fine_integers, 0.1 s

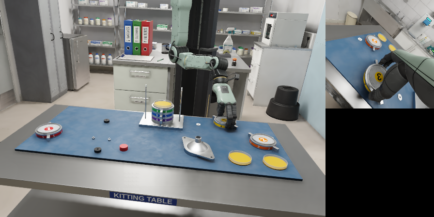R 293 409 37, 0 0 -100, 73 69 0, 93, tips 19 1 149, 31 113 150, 8 113 150, -13 49 71. Base. Camera 1317 778 510, -75 -53 -38, -59 81 4
29347,40880,3728,-12440,-28833,6,9262,1948,136,14876,3088,11328,15002,806,11287,14971,-1346,4937,7088,0,0,0

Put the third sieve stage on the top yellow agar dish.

29469,40709,6504,-12803,-28677,14,7775,2027,2467,14867,2986,10188,15099,810,10160,14889,-1346,5028,6833,-7,0,-6
